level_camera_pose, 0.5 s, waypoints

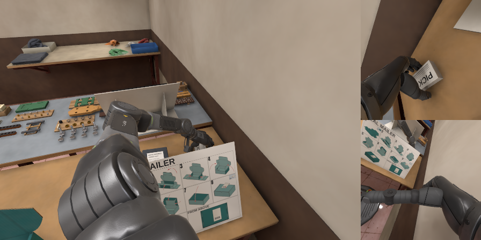R 326 313 32, 0 100 -1, -15 1 99, 41, tips 111 -14 64, 20 42 64, 5 42 63, -10 38 59, -22 37 55. L 106 686 634, -2 96 26, -100 -1 -5, 79, tips 15 0 125, 21 -94 126, 4 -94 125, -12 -95 122, -27 -92 108. Base. Head 62 38. Camera 1485, 0 61 79, 100 0 0
R582578258500600499485501599041t500500500i500500500m500500500r500500500l500500500 L527672409498596526400499495079t500500500i500500500m500500500r500500500l500500500 B500500500 E500500

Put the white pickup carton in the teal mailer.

R582578258500600499485501599040t500499500r500499500 L527671409498596526400499495065t500493500i500505500m500509500r500509500l499506501
